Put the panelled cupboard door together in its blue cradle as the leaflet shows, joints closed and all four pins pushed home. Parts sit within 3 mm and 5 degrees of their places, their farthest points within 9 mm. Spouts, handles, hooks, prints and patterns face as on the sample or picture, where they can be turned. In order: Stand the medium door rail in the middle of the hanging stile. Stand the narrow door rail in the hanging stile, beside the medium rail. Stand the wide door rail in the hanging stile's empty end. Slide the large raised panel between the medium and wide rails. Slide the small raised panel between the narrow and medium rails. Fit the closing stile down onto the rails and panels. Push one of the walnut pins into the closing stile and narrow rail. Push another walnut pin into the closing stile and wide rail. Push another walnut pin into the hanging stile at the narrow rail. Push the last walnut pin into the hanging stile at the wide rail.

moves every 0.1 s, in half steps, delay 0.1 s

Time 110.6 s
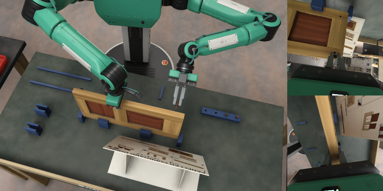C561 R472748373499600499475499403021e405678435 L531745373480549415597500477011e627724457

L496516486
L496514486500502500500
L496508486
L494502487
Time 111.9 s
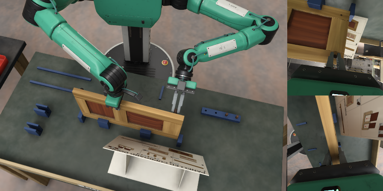C561 R472748372499600501474500404021e405679435 L530748367479550416597500476011e624725453

L498500500496500501509
L502502514498500500500
L507500529
L508500537
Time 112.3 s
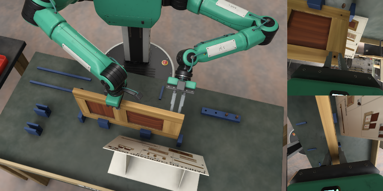C561 R472748373499600500475499403021e405679435 L530749368479549415597500476020e624726454

L507500535
L503500522
hold
hold
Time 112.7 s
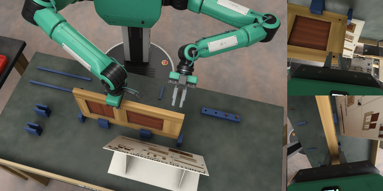C561 R472748373499600499475499403021e405678435 L532749373479549415597500476020e627726458

hold
hold
L498498502500500500480
hold
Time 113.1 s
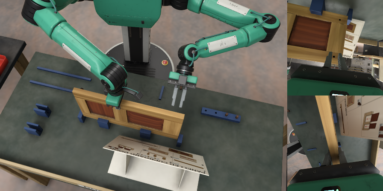C561 R472748373499600499475499403021e405678435 L532749373479549415597500476020e627726458

hold
hold
hold
L498498498
L497498494e497494494
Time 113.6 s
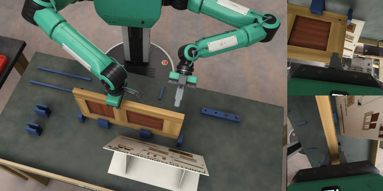C561 R472748373499600499475499403021e405678435 L532749373479549415597500476000e627726458

Re501502496 L496498488e495492491
L494498485
L490500477
L489500469498500500500
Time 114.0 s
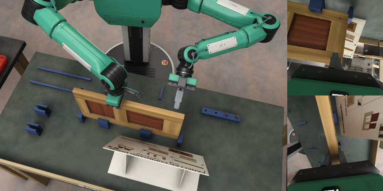C561 R472748373499600499475499403021e405678435 L531749371479549415597500476000e626725457

L489500467
L491500469498500500500
L492498475
L493498483498500500500
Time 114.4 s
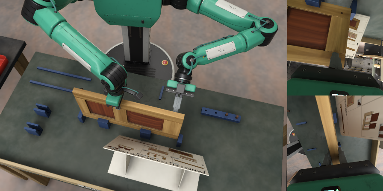C561 R472748373499600499474499403021e405678435 L529749363479548415597500476000e623726452

hold
L497498494
L501498504
L502498516502500500500
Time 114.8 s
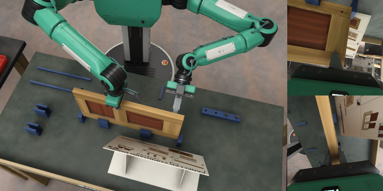C561 R472748373499600500474499404021e405678435 L529749363479548415597500476000e623726452

L504496524
L504496524
L502496516
hold
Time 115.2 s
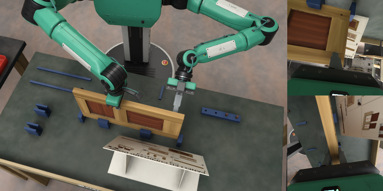C561 R472748373499600499475499403021e405678435 L530749367479548415597500476000e624726454

hold
L498498502500500498531
L499500508502500498500
L502502516501502496500
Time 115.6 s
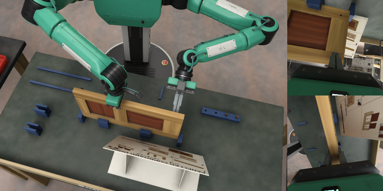C561 R472748373499600500475499403021e405678435 L530749367479549415597499476012e625726454

L506504527502506490500
L507508533503510481500
L507510535506514475500e508484515
L507514533508518471500
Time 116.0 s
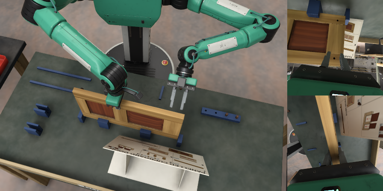C561 R472748373499600499475499403021e405678435 L531750372480552417596493472031e626725457

L507514529507520469500
L506516525509520468500
L504518524510520470500
L504518524508522471500
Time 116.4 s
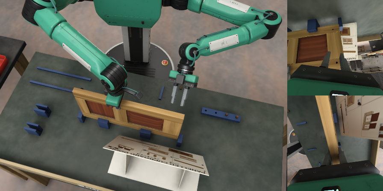C561 R472748373499600499475499403021e405679436 L533754378481562424586472456031e628723459

L504516524508524471500
L501516522508524472500
L499518522508524472500
L499518522510524474500
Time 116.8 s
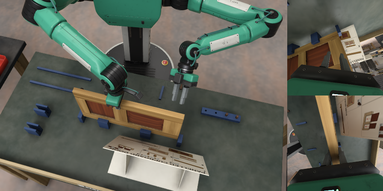C561 R472748373499600499475499403021e405678436 L534758383482570431569459441031e628721460

L497518523510526474500
L497518523508528474500
L497520523508528474500e497490494
L500520524510528476500e495488495
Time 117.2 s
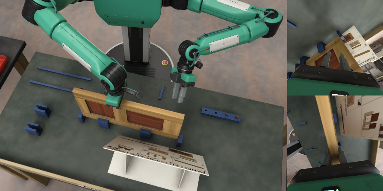C561 R472748373499600499475499403021e405678436 L534763388483578439548452426031e628720459

L498520525511528478500
L500520524509528478500
L500520524509530478500
L500522524511530480500
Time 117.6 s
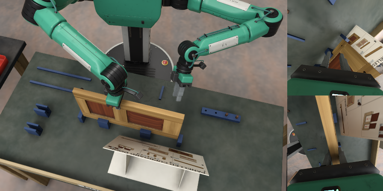C561 R472748373499600499475499403021e405678435 L534767392485584448523452415031e627719459

L500522526511530480500
L500522526511532480500
L500520526509532482500
L502520526510532484500
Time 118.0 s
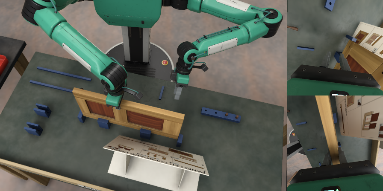C561 R472748373499600499475499403021e405678435 L535772398486590459495458409031e627719458

L502522528512532484500
L502522528512532484500
L504520528512532486500e500494498
L505520530512532488500
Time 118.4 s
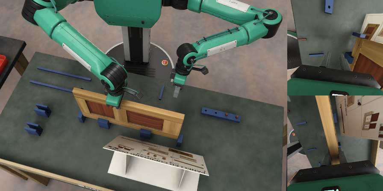C561 R472748373499600499475499403021e405678435 L535777403488595470469467411031e626719458

L504518528512534488500
L506520527512534488500
L507520529512534488500
L507520531513534490500
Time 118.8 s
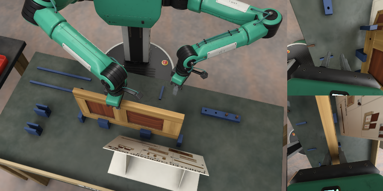C561 R472748373499600499475499403021e405678435 L537781409490598481446479419031e626719457

L507518529513536492500
L508518527513534492500
L510518527513534494500
L510520527513534494500
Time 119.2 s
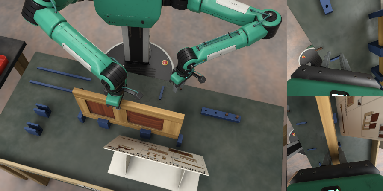C561 R472748373499600499475499403021e405678435 L539786415493599493426490434031e626720457

L510520529514536496500e495500497
L508518527514536496500
L510518527514534498500
L512518524514534498500
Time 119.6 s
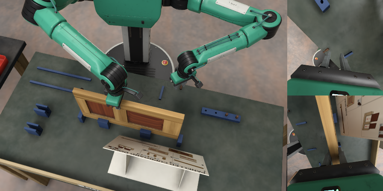C561 R472748373499600499475499403021e405678435 L541790420495600505411498455031e626720457

L512520524514534498500
L510520523514536500500
L508522523514534502500
L507522521514534502500
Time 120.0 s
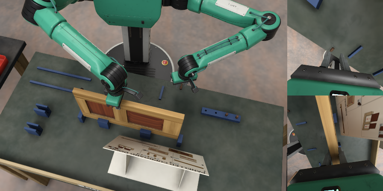C561 R472748373499600499475499403021e405678435 L544795425498599516402501479031e626722457

L507524519514532502500
L506524515512528502500
L504520512508518501500
L501514508504512501500
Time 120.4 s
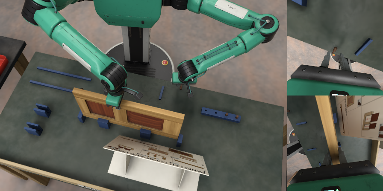C561 R472748373499600499475499403021e405678435 L545800429501597526400501501031e625725455

L501508504
hold
hold
hold
L498500500500504500500e495492493
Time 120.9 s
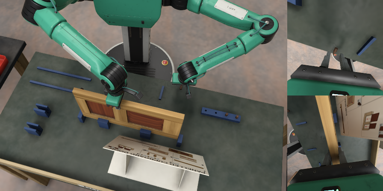C561 R472748373499600499475499403021e405678435 L546802429501596527400500505031e625726455

L498502500500510500500
L498508498500516498500
L500516498500520498500
L500522498498520500500
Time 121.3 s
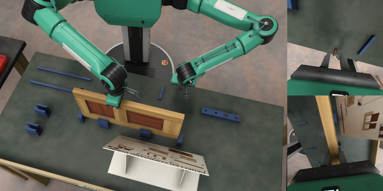C561 R472748373499600499475499403021e405678435 L546803429504596527401501513031e624725453

L500522498498518500500
L498518500
L498512500500504500500
L500506502
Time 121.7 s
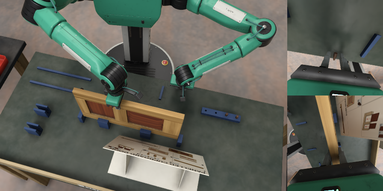C561 R472748373499600499475499403021e405678435 L546808428507596526403501523031e623726451

hold
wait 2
L498498502
L497498505
L497500505
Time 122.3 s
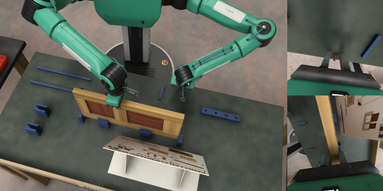C561 R472748373499600499475499403021e405678435 L546808429507596526403500524031e623727451

L497500505500502498500
hold
hold
hold
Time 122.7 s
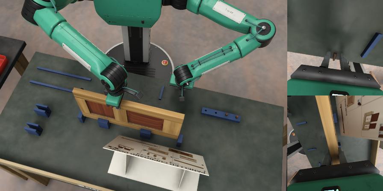C561 R472748373499600499475499403021e405678435 L546808429508596526403501524031e622727451

L498498500500500500469
hold
hold
hold
hold
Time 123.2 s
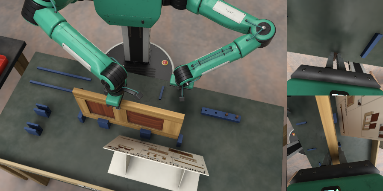C561 R472748373499600499475499403021e405678435 L546808429507596526403501524011e622727450

hold
L500494502
L500486502
L498474502
L498464500500498500500
L498458498498492498500
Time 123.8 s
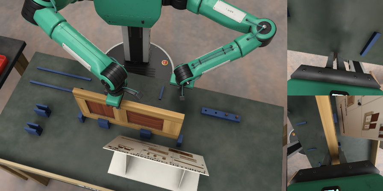C561 R472748373499600499475499403021e405678435 L546806429507596526403501525011e623726451

L495456497498486498500
L493456491495480497500
L492460487493472495500e500480500
L490466485493466493500e495480495
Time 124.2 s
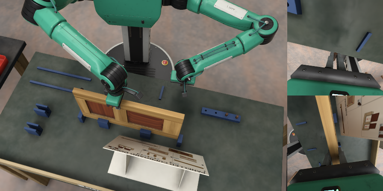C561 R472748373499600499475499403021e405678435 L545797428506597524401503515011e624723453

L490468485493464493500
L487472484491464493500
L487472484491462495500
L487476482491462495500
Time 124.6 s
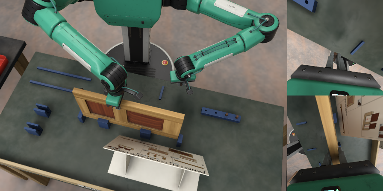C561 R472748373499600499475499403021e405678436 L543790424505598520401508489011e623720452

L489476479491462495500
L486478478491464495500
L486478478491462497500
L486478478493462497500e488484488
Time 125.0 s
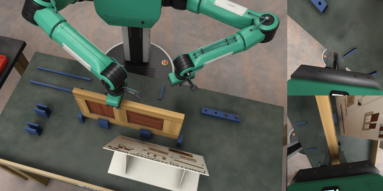C561 R472748373499600499475499403021e405678436 L541786420504599515408509462011e622718451

L488478477493462497500
L488478477491464497500
L490478477492464499500
L490478477492462499500
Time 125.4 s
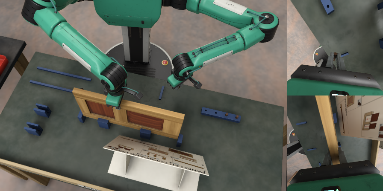C561 R472748373499600499475499403021e405678435 L538781415503599510422508438011e620715449

L490478475494462499500
L490478475494462499500
L492478475492462499500e489482492
L492478477492462499500e491482493
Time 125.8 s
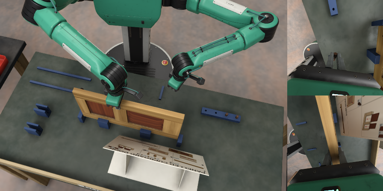C561 R472748373499600499475499403021e405678435 L537777409501600506443505418011e619713448

L492478477494464501500
L494480477494464501500
L494478477494462501500
L494478477492462501500
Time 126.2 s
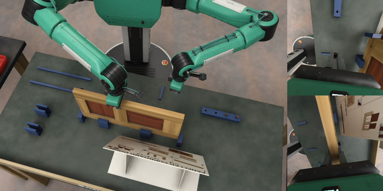C561 R472748373499600499475499403021e405678435 L536773404500600501467501406011e617711447

L496478476492462503500
L496478476494462503500
L496476476494462503500
L497476478494462503500e495488497
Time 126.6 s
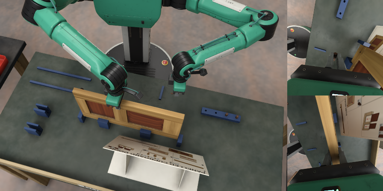C561 R472748373499600499475499403021e405678435 L535769399499600496495496400011e616709446

L497478478495464505500e496486499
L497478480495464505500
L497478480495462505500
L499478480495462505500
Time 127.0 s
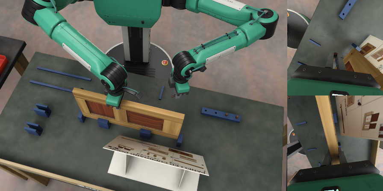C561 R472748373499600499475499403021e405678435 L535764394498600491523492403011e615707446

L499478480495462505500
L499478480495462507500
L497478480495464507500
L499478480495464507500e493488497
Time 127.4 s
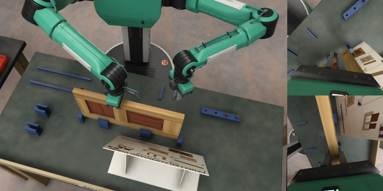C561 R472748373499600499475499403021e405678435 L535760389497599487549490414011e615705445

L497478482495462507500e493486497
L497478482495462509500e496490499
L497478480495464509500
L497478480495464509500
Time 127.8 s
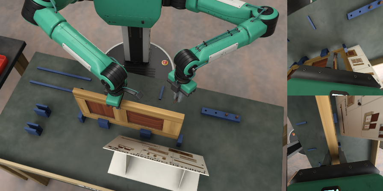C561 R472748373499600499475499403021e405678435 L534756385496598482572491431011e614703445

L493478479495464509500
L490480475496464511500
L490480473498464510500
L490482471497466509500
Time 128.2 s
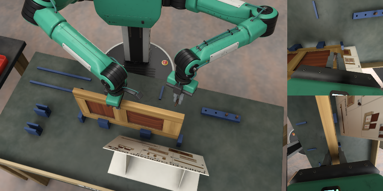C561 R472748373499600499475499403021e405678435 L533751380494597478588494452011e613702444

L487484470497472509500
L488488476497480507500
L493492483499488504500e489492492
hold
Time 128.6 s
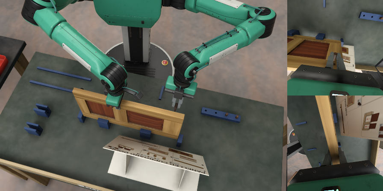C561 R472748373499600499475499403021e405678435 L531749373493597475596500472011e610701442

L498496498
hold
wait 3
L496500503
hold
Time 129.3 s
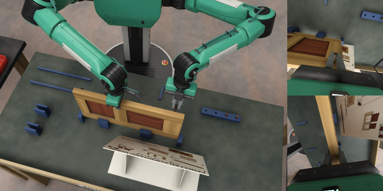C561 R472748373499600499475499403021e405678435 L531748372493597475597500474011e609700442

hold
hold
L499498496498498498500
L500496490
L498496486498498500500
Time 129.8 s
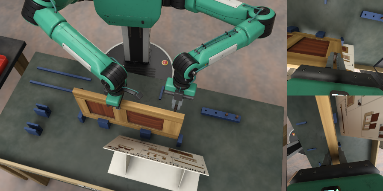C561 R472748373499600499475499403021e405678435 L531748371494596474597499475011e609700441

L496496486498498500500
L497498490
L497498492
L496498486498500500500
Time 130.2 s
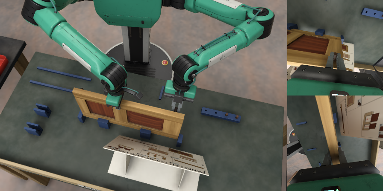C561 R472748373499600499475499403021e405678435 L531748369494596473597499475011e608700440

L493498479496500501500
L490500473494498501500
L491500469492498501500
L492500471
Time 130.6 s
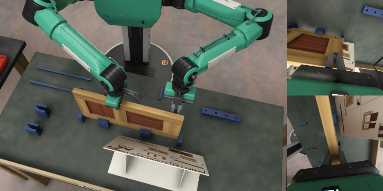C561 R472748372499600501474500404021e405679435 L530748367494596474597499476011e606700439

hold
hold
hold
L496500488494500503500
L497500494
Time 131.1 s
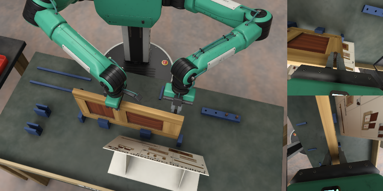C561 R472748372500600501474501404021e405679435 L530748366495596473597499476011e605700438

R502508512498496500500 L498498500496500501500
L499498506498500500500
L499498506
L499498506
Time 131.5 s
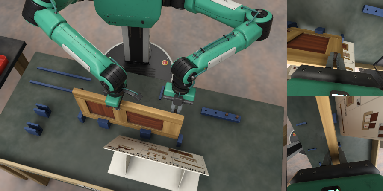C561 R472748372499600500474500403021e405678435 L530748366494596473597499476011e606700438

hold
hold
L498496502
hold
hold
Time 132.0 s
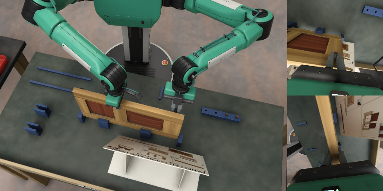C561 R472748373499600500474500403021e405678435 L530748367494596473597499476011e607700439

L498496500500500500500
L498496498
hold
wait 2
L498496500500500500510
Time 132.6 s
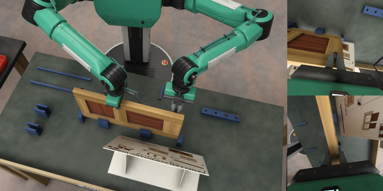C561 R472748373499600500474500403021e405678435 L530748367494596473597499475011e607700439

L498496500500500500509
hold
hold
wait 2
L500500510e500496502
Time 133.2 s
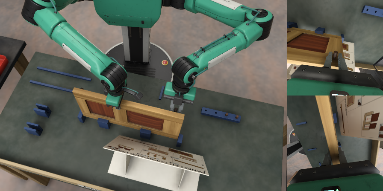C561 R472748373499600500475500403021e405678435 L530748367494596473597499475020e607700439

L503500518e505496507
L506498525
L507498531
L506498527
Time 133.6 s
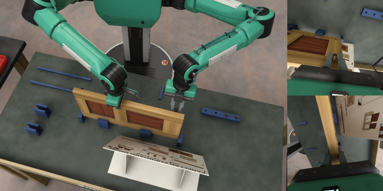C561 R472748373499600500475499403021e405678435 L531748370494596473597499475020e608700441

L503500522
L502500512
hold
L498498502
